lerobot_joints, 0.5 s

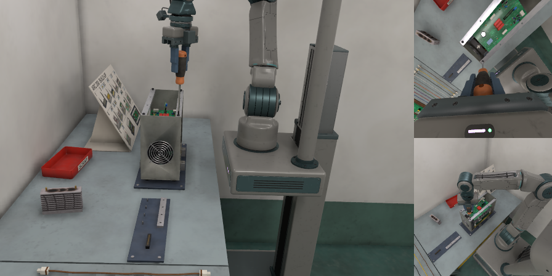R joints 96 22 134 114 -16 82 82, 343 108 402, 1 0 -100, -65 -76 0, 32. Torso joints 505. Base. Camera 320 1250 639, -6 -92 -38, -100 4 6
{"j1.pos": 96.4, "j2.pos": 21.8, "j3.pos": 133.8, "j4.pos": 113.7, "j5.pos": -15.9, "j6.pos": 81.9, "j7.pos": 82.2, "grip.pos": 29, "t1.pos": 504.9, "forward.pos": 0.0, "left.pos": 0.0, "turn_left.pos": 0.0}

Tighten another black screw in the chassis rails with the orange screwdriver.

{"j1.pos": 97.0, "j2.pos": 21.6, "j3.pos": 134.1, "j4.pos": 114.0, "j5.pos": -15.4, "j6.pos": 82.0, "j7.pos": 129.0, "grip.pos": 21, "t1.pos": 504.9, "forward.pos": 0.1, "left.pos": 0.0, "turn_left.pos": 0.0}
